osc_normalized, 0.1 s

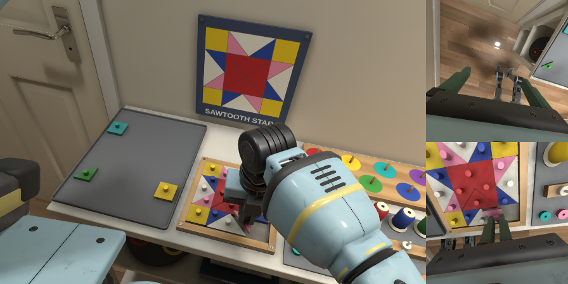R 359 -439 49, 0 1 -100, -1 -100 -1, 10. L 421 223 241, 0 0 -100, 0 -100 0, 110. Camera 29 -382 579, 71 6 -70, 14 -99 6

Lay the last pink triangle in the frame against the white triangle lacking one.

[-0.002, 0.000, -0.024, 0.000, 0.000, 0.000, 0.99, 0.000, 0.000, 0.000, 0.000, 0.000, 0.000, -1.00]
